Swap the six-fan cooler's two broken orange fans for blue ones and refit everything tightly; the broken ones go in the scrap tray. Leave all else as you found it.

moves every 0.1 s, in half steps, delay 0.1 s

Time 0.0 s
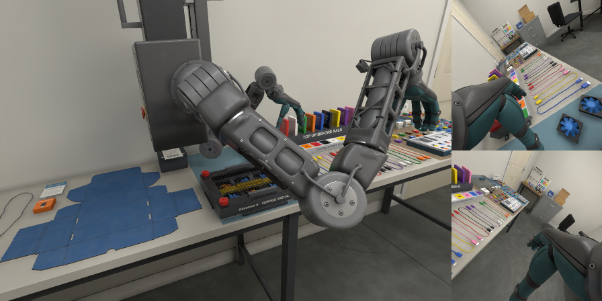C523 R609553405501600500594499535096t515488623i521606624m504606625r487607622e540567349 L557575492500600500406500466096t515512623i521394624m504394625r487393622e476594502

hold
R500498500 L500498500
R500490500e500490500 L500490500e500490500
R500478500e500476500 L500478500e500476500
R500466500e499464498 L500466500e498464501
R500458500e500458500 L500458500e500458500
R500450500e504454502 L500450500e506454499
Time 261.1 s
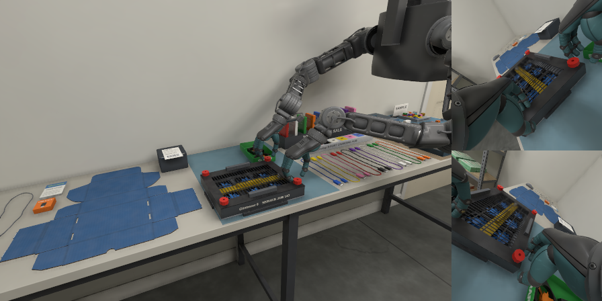C523 R531605489501600500404501472033t515523624i521571626m504571625r487570621e598534570 L548605444500600501599499511032t515476624i521430625m504429625r487428622e658566422

R510494409i500499500r500501500 L496494401
R564500426 L548500435t496499500e547488454
R587498443t513506501 L571500463t490496500
R546498499t507505500 L544498516t491495499
R499502565t501501500e479500568 L506502575t498499500
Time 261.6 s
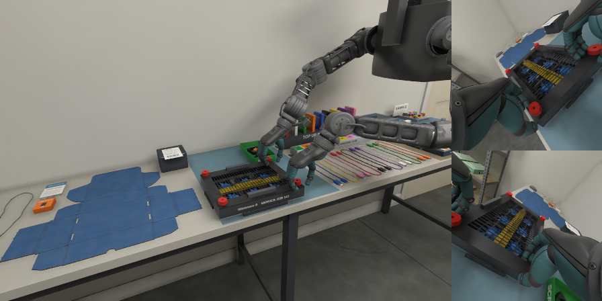C523 R540604472500600499404500471032t516523625i521570625m504570625r487572622e600534563 L554604428500600500599500512032t517477625i521430625m504430625r487429622e667564414

R471504598e477496580 L488504599
R461506604r498491499e483496575 L488504599
R453510566r499492499e495498519 L470508548
R443508505m500496499r500498500e507492452 L447508480
R467500436m500499500r500501500 L458498416
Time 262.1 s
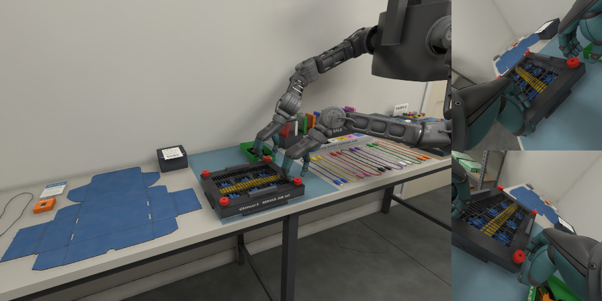C523 R531605489501600501404501472032t516523625i521571626m504571625r487570621e597533570 L548605444500600500599499511032t515477625i521430625m504430625r487428622e658566421

R510494409 L497494400i500499500
R564500423 L547500434
R585498444t512506500 L570500464t490496499
R544498500 L543498519t491495499
R496500565t501501500e479498568 L508502574t497498499
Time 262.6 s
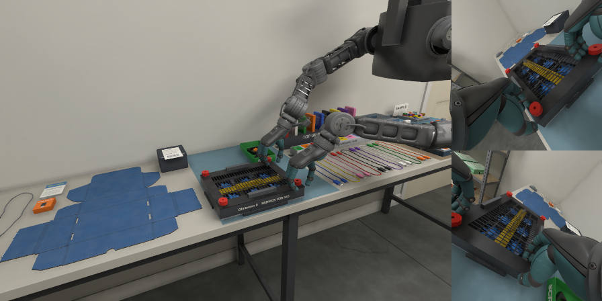C523 R540604473500600499404500471031t516523624i521570625m504570625r488573622e600534563 L554604430500600500599500512032t516477624i521429625m504430625r487429622e667564415

R473502597t499500500e477494580 L490502598t499500500
R462506603r497491499e481496576 L487504598i501506500
R453510566r499491499e493496520 L468508549i501505500
R442510508r500498500 L449508479
R467498436 L459498417
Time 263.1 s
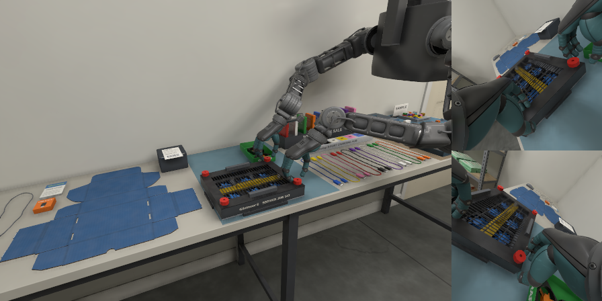C523 R531605489501600500404501472032t515524624i521571626m504570625r487570622e597533570 L548605445500600501599500511032t515477624i521431625m504430625r487428622e658566421

R511496408r500501500 L496494398i500499500
R564500423r500501500 L547500434
R584498445t512506501 L570500464t489497500
R545498502t505504500e487502545 L543498519t491495499
R498502564t501501500e478496566 L508502574t497498500
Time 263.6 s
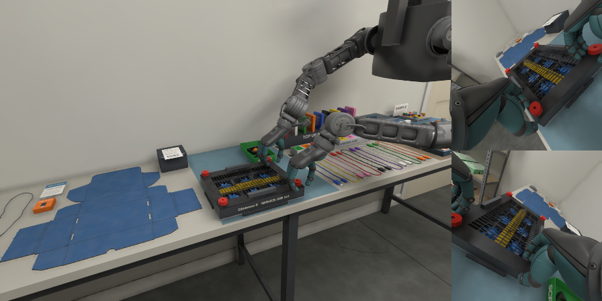C523 R540604473500600499404500471031t516523625i521570625m504570625r488573622e599534563 L554604429500600500599500512033t516477624i521430625m504430625r487429622e667565415

R471504598t499500500 L490504598t499499500
R462506605r497492498 L487504598t501500500
R450510569r499490498 L468508549i500505499
R441510509m499495499r500498500 L447508480i500501500m500503499
R467498436m500499500 L459498417
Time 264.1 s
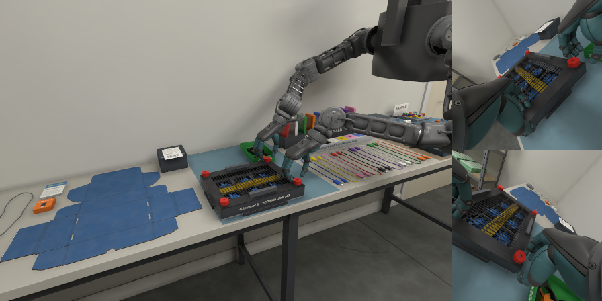C523 R531605489501600500404501471032t515523625i521571626m504570625r487569621e597533570 L548605445500600501599500511031t515476624i521431625m504430625r487428622e658566422

R511494408r500502500 L497494400m500499500
R568498414i501503501r500501500e514496453 L547500434
R598498418i504505501 L573500458t490498500
R578496448t505498501i508498500 L551498500t488496499
R547496482t501499500i510488499 L517498550t496498500
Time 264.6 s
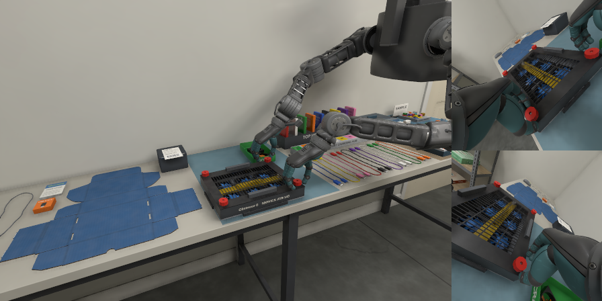C523 R534605484498600505402499479041t515524625i512587626m503573626r488571622e599533565 L552605433500600500599500511035t516477624i521425626m504429625r487429622e666565415

R520498511i511479499 L502502575t499499500
R505498532i511474498 L497502578t501500500i500506499m501504499e475512533
R474500515i508474497 L471504533i500502500m501507499
R442502492i500487498 L444504475i500500499r502506499
R466500446 L459500425i500499500m499500500
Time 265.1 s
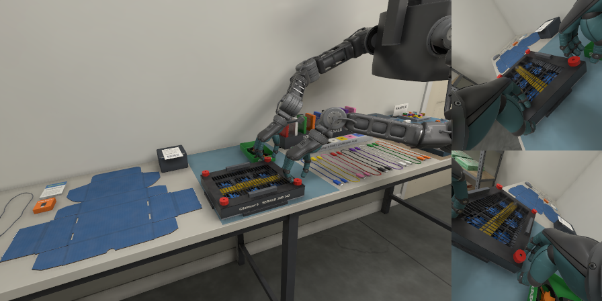C523 R531605488500600501404501473029t515523624i524564624m504570626r488571622e597533569 L548605443500600500599500511031t515476624i521431625m504430625r487428622e658566421

R513498414i498506501 L500496405r500501500
R563500424t502504500i498507502e514498457 L548500431m500499500
R584498445t511508500i499506501e498500504 L570498462r500499500
R546500503 L547498510t485498500
R499502563t501501500 L510502573t497500500
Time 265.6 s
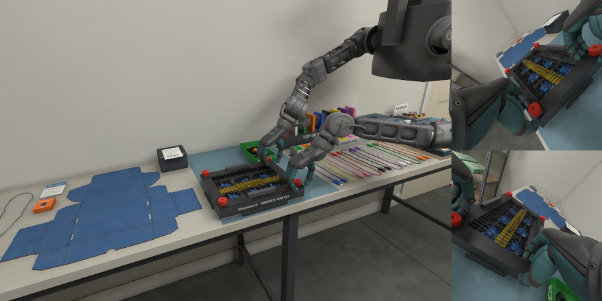C523 R540605472500600500404500471031t515523624i521570625m504570626r487572622e599533563 L554604428500600500599500512032t516477624i521430625m504430625r487429622e667564415

R471502598 L489504601
R461506604r498491499 L485504601t502500500i501503500
R450510569r499490498 L466508552i502507499
R436510516m499493498r500497499 L447506484i501502500m500504499
R468500440i499497500m500499499r500501500e518490411 L459498422m500501500
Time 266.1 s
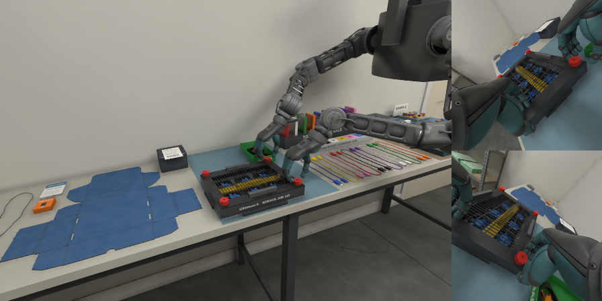C523 R531605489500600500404500471032t515523625i522571625m504571626r488569621e597533570 L548605444500600501599500511031t515477624i521431625m504430625r488428622e658566422

R508498414e523490413 L494496402i500498500
R540496449i501502501m500501500 L528500456
R549496476i503505501 L538500494t490498500
R537498483t503499500i505501500 L529500502t485502500
R526500481t504498500i506496499 L514500501t485502500
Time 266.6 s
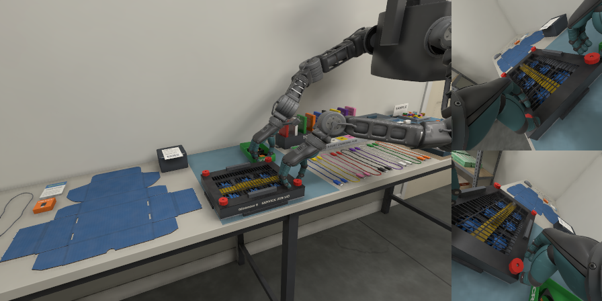C523 R530605485499600502403500474035t514524624i516578626m504571625r488571621e598532567 L549605435500600500599500512031t518476624i521430625m504430625r488429622e662565418

Rt501499500i506491499 Lt491501499
Ri507488499 Lt500501500
Ri506487499 Lt504500500
Ri506485498 Lt505500500
Ri506484498
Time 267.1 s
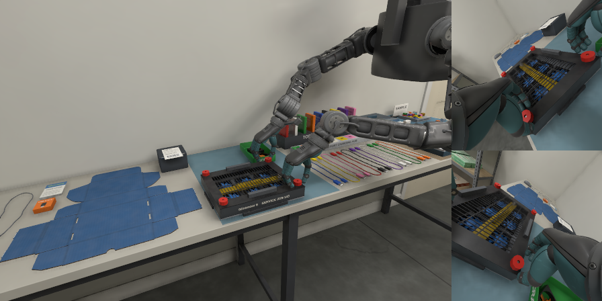C523 R530605486499600502403500475036t515523624i518578626m504571625r488571621e598532567 L549605436500600500599500511032t513477624i521430625m504430625r488429622e662565418

Ri505483497 Lt501500500
Ri504482497 L507500492
Ri504481496 L509500488
Ri504480496 L509500488
Ri504480496
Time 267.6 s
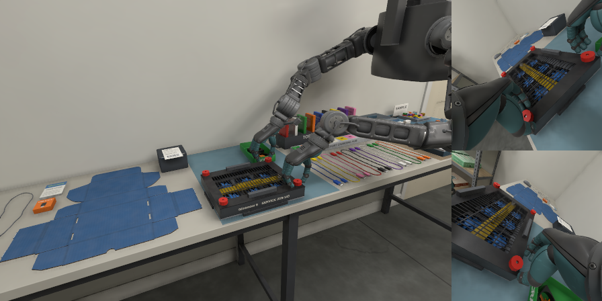C523 R530605486499600502403500475035t515523624i520575626m504571625r488571621e598532567 L549605435500600500599500511032t515477624i521430625m504430625r488429622e663565418

Ri504480495
Ri503481495
hold
R526500464t500505500i501490499m500495500r500495500 Lt500496500i500504500m500505500r500505500
R525500463i500493500 L504502491
